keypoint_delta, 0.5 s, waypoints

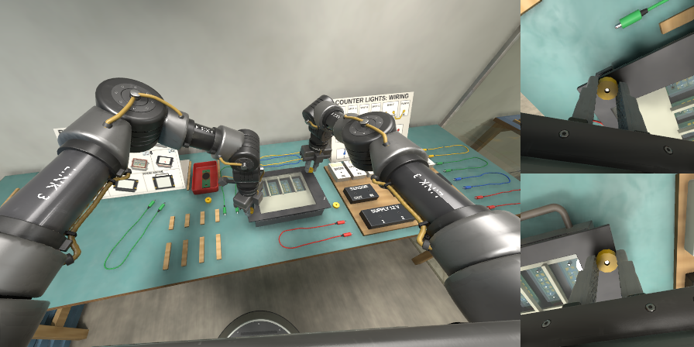R 219 591 567, 0 100 0, 98 0 17, 24. L -37 591 365, 0 100 0, 49 0 87, 24. Base. Camera 1533, 0 74 67, 100 0 0

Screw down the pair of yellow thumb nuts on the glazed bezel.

R502500501518501540477501461 L501500500516500457481500540 B500500500
